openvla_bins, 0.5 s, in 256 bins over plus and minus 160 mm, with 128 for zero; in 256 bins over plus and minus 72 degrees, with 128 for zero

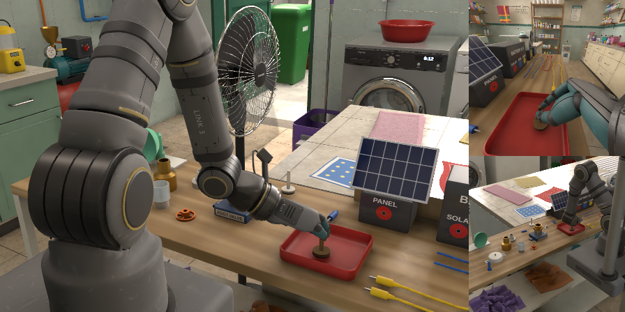R 154 135 804, 52 48 70, 70 23 -68, 2, tips 13 27 104, 14 47 106, 5 36 54. Base. Camera 494, -2 -92 -39

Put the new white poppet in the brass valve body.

115 87 139 129 111 121 53 128 123 128 127 138 128 128 128 133 128 128 128
